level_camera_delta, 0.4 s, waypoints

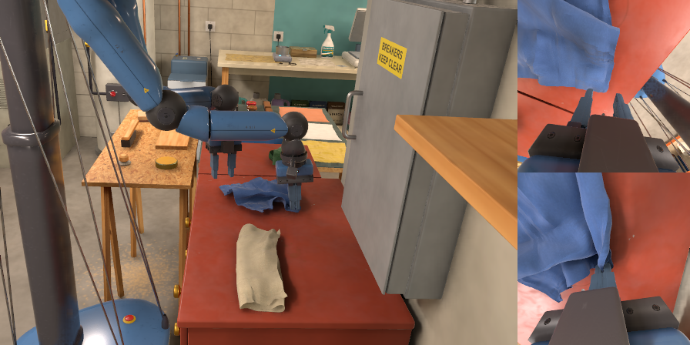R 136 585 1142, 11 99 0, 99 -11 6, 3. L -71 555 1258, 0 100 1, -93 0 -37, 39. Base. Camera 1530, 2 40 92, 100 -6 0

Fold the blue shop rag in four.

R500501499500500500498 L500526496500502500500
